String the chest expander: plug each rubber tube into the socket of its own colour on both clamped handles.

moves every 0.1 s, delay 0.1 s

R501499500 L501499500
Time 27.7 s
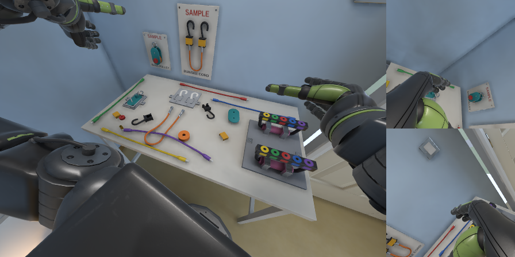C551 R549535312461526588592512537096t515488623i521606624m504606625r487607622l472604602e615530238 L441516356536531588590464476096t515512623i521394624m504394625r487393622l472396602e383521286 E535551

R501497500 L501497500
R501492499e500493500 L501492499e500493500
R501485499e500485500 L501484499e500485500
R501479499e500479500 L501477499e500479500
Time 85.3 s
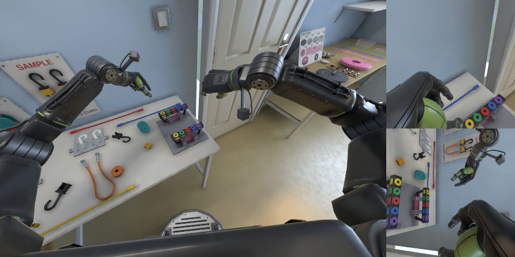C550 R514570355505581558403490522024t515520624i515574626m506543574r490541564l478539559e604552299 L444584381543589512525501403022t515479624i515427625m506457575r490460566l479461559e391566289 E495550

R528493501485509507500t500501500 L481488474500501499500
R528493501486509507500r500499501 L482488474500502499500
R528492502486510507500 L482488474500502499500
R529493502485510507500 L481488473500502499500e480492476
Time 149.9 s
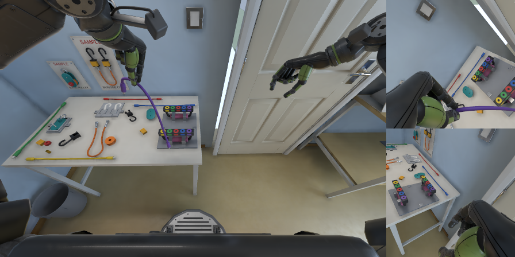C550 R573562351472594481443500582023t515521624i515574626m506543574r490540566l478539559e620548275 L457544336475597505482500402000t513465626i517449626m506456568r490458560l479459555e394522294 E500550

hold
hold
hold
hold
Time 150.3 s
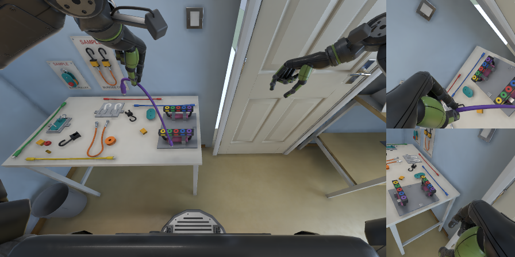C550 R573562351472594481443500582023t515521624i515574626m506543574r490540566l478539559e620548275 L457544336475597505482500402000t513465626i517449626m506456568r490458560l479459555e394522294 E500550

hold
hold
hold
hold
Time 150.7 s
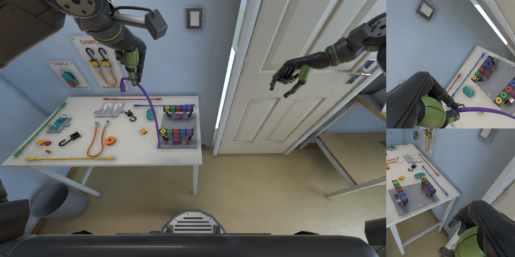C550 R573562351472594481443500582023t515521624i515574626m506543574r490540566l478539559e620548275 L457544336475597505482500402000t513465626i517449626m506456568r490458560l479459555e394522294 E500550

hold
hold
hold
hold
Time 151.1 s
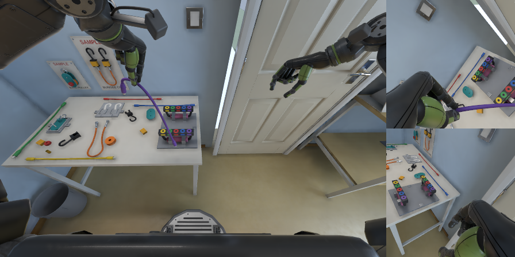C550 R573562351472594481443500582023t515521624i515574626m506543574r490540566l478539559e620548275 L457544336475597505482500402000t513465626i517449626m506456568r490458560l479459555e394522294 E500550

hold
hold
hold
hold
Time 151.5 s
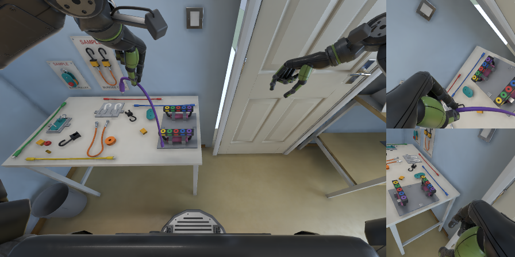C550 R573562351472594481443500582023t515521624i515574626m506543574r490540566l478539559e620548275 L457544336475597505482500402000t513465626i517449626m506456568r490458560l479459555e394522294 E500550

hold
hold
hold
hold
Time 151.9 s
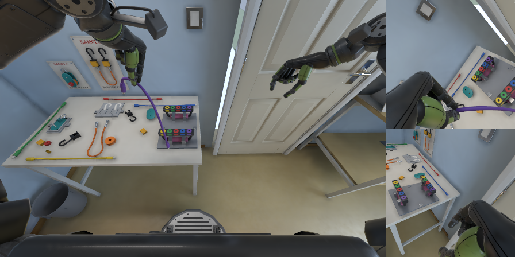C550 R573562351472594481443500582023t515521624i515574626m506543574r490540566l478539559e620548275 L457544336475597505482500402000t513465626i517449626m506456568r490458560l479459555e394522294 E500550

hold
hold
hold
hold
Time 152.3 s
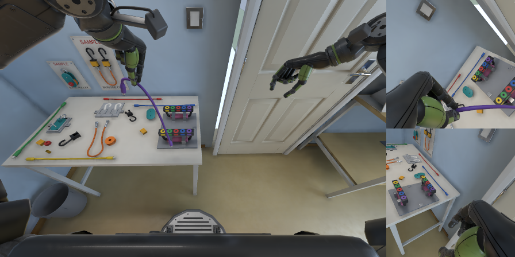C550 R573562351472594481443500582023t515521624i515574626m506543574r490540566l478539559e620548275 L457544336475597505482500402000t513465626i517449626m506456568r490458560l479459555e394522294 E500550

hold
hold
hold
hold
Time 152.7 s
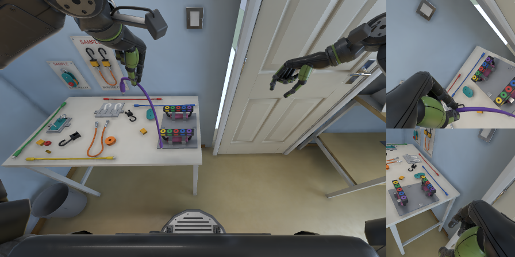C550 R573562351472594481443500582023t515521624i515574626m506543574r490540566l478539559e620548275 L457544336475597505482500402000t513465626i517449626m506456568r490458560l479459555e394522294 E500550

hold
hold
hold
hold
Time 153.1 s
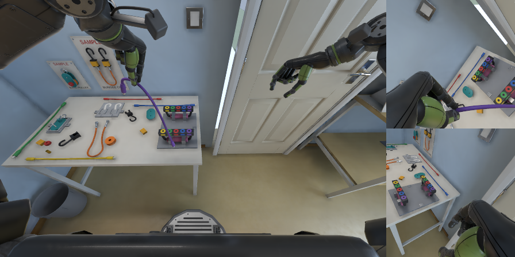C550 R573562351472594481443500582023t515521624i515574626m506543574r490540566l478539559e620548275 L457544336475597505482500402000t513465626i517449626m506456568r490458560l479459555e394522294 E500550

hold
hold
hold
hold
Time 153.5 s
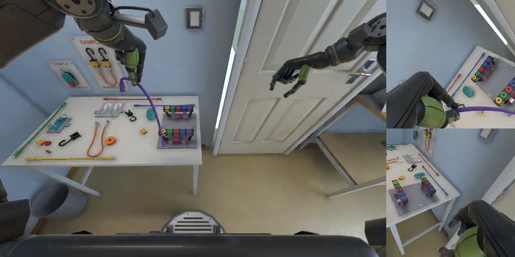C550 R573562351472594481443500582023t515521624i515574626m506543574r490540566l478539559e620548275 L457544336475597505482500402000t513465626i517449626m506456568r490458560l479459555e394522294 E500550

hold
hold
hold
hold
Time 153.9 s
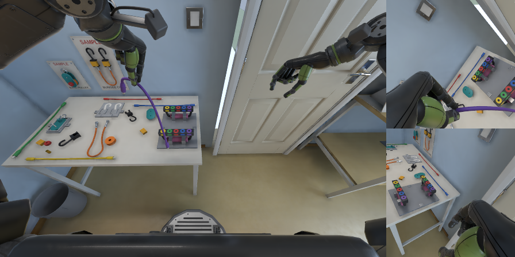C550 R573562351472594481443500582023t515521624i515574626m506543574r490540566l478539559e620548275 L457544336475597505482500402000t513465626i517449626m506456568r490458560l479459555e394522294 E500550

hold
hold
hold
L501501498
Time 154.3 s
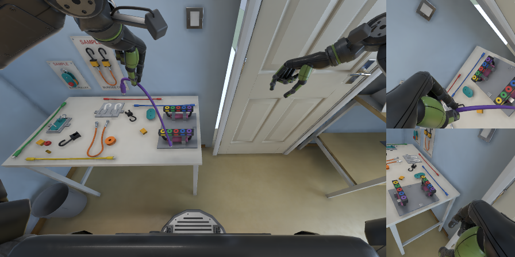C550 R573562351472594481443500582023t515521624i515574626m506543574r490540566l478539559e620548275 L457544336475597505482500402000t513465626i517449626m506456568r490458560l479459555e394522294 E500550

L504504498e502496500
L507508498e503493499
L510510498e505495502
L513513497
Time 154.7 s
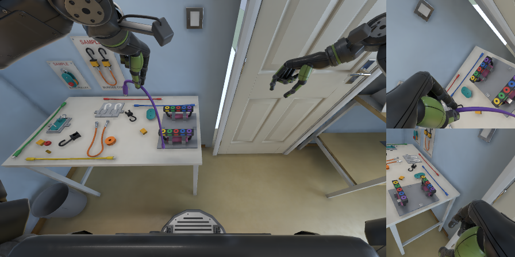C550 R573562351472594481443500582023t515521624i515574626m506543574r490540566l478539559e620548275 L460547336475597505482500402000t513465626i517449626m506456568r490458560l479459555e395521294 E500550

L516516497
L516517497
L516516497
L516517497
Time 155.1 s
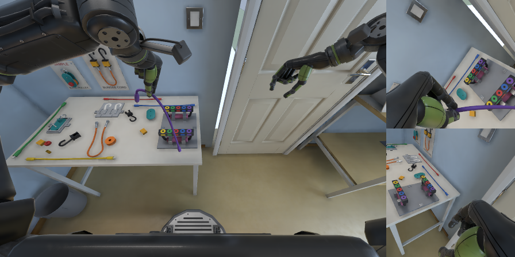C550 R573562351472594480443500582023t515521624i515574626m506543574r490540566l478539559e620548275 L467554335475597505482500402000t513465626i517449626m506456568r490458560l479459555e400522298 E500550

L515517497
L512517497
L508517498
L504517499
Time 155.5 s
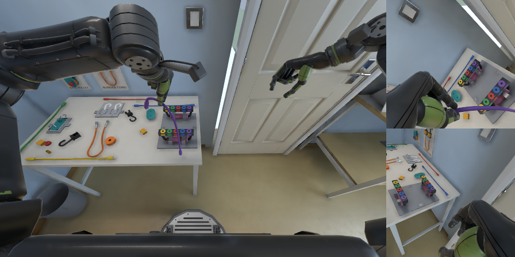C550 R573562351472594481443500582023t515521624i515574626m506543574r490540566l478539559e620548275 L472561334474597505482500402000t513465626i517449626m506456568r490458560l479459555e403524301 E500550

L501516499
L498515499
L495515499e496506499
L490514500
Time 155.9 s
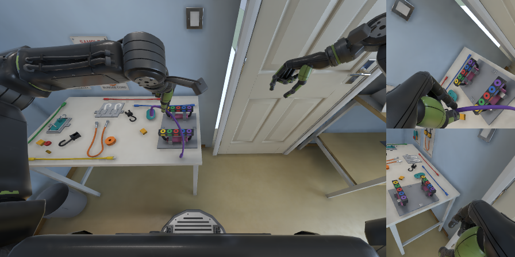C550 R573562351472594481443500582023t515521624i515574626m506543574r490540566l478539559e620548275 L473569334475597505482500402000t513465626i517449626m506456568r490458560l479459555e404528303 E500550

L485512502
L479511503
L477511503
L476513503500499500500
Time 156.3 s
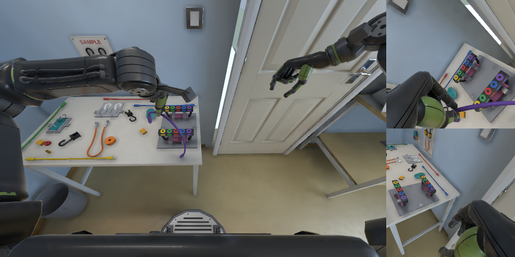C550 R573562351472594481443500582023t515521624i515574626m506543574r490540566l478539559e620548275 L465575336475597505482500402000t513465626i517449626m506456568r490458560l479459555e396532299 E500550

L475515504
L475518504
L475520504
L474522504
